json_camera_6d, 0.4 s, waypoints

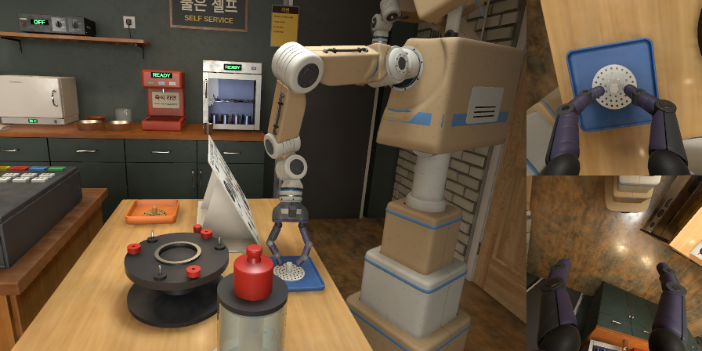R 467 -385 1450, -4 96 27, -82 12 -55, 126, tips 0 -74 146, 0 74 147. L 66 215 873, -3 99 -11, -100 -3 -3, 28, tips 0 23 146, 0 -22 146. Base. Camera 480, 4 -96 -27
{"right": {"position": [0.467, -0.385, 1.450], "rotation": [0.564, 0.246, -0.788, -0.825, 0.123, -0.552], "gripper": 0.126, "thumb": [0.000, -0.074, 0.146], "index": [0.000, 0.074, 0.147]}, "left": {"position": [0.066, 0.215, 0.873], "rotation": [0.030, -0.108, -0.994, -0.999, -0.030, -0.027], "gripper": 0.028, "thumb": [0.000, 0.023, 0.146], "index": [0.000, -0.022, 0.146]}, "base": [0.000, 0.000, 0.000]}

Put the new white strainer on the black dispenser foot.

{"right": {"position": [0.468, -0.385, 1.449], "rotation": [0.564, 0.247, -0.788, -0.825, 0.122, -0.552], "gripper": 0.126, "thumb": [0.000, -0.074, 0.146], "index": [0.000, 0.074, 0.147]}, "left": {"position": [0.066, 0.223, 0.873], "rotation": [0.026, -0.108, -0.994, -0.999, -0.033, -0.023], "gripper": 0.029, "thumb": [0.000, 0.024, 0.146], "index": [0.000, -0.022, 0.146]}, "base": [0.000, 0.000, 0.000]}
